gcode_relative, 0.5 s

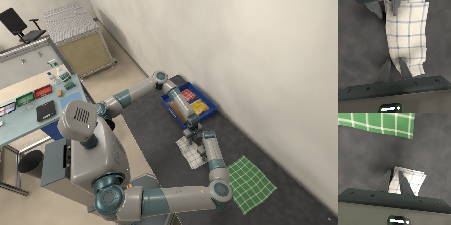R 590 -51 13, -5 -1 -100, -98 -18 6, 30. L 564 99 13, -5 -1 -100, -98 -18 5, 30. Base. Camera 320 -497 1150, 12 63 -77, 93 -35 -13

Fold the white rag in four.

T1 G91 G1 X-4.1 Y-1.1 Z1.0 A0.0 B0.4 C0.1 S17.2
T2 G91 G1 X-4.5 Y-0.8 Z-1.1 A0.3 B0.3 C0.0 S16.4
